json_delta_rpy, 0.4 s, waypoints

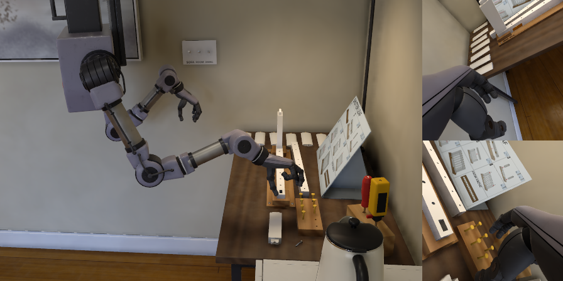R 611 -351 109, 25 -26 -93, 96 16 21, 70, tips 15 4 124, 24 89 126, 5 89 125, -11 40 66, -27 38 59. L 369 289 158, -13 5 -99, -99 -1 13, 42, tips 15 -18 124, 23 -76 126, 5 -75 125, -13 -76 122, -34 -76 109. Base. Camera 128 -1692 853, 16 91 -37, 98 -18 -3

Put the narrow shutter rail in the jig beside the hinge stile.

{"right": {"position": {"x": -29.6, "y": -40.4, "z": -18.5}, "rotation": {"roll": 18.7, "pitch": 5.0, "yaw": -8.8}, "grip": 0.57, "thumb": {"thumb_x": 0.0, "thumb_y": 8.0, "thumb_z": 0.0}, "index": {"index_x": -0.3, "index_y": -7.6, "index_z": 0.0}, "middle": {"middle_x": 0.0, "middle_y": -8.7, "middle_z": 0.0}, "ring": {"ring_x": -0.1, "ring_y": 0.0, "ring_z": 0.1}, "little": {"little_x": -0.3, "little_y": 0.0, "little_z": -0.4}}, "left": {"position": {"x": -0.5, "y": -1.1, "z": -0.4}, "grip": 0.45, "thumb": {"thumb_x": -0.1, "thumb_y": 0.6, "thumb_z": 0.0}, "index": {"index_x": 0.0, "index_y": -0.3, "index_z": 0.0}, "ring": {"ring_x": -0.2, "ring_y": 0.0, "ring_z": 0.0}, "little": {"little_x": -0.1, "little_y": -0.1, "little_z": 0.0}}, "base": {"forward": -0.1, "left": 0.1, "turn_left": 0.0}}
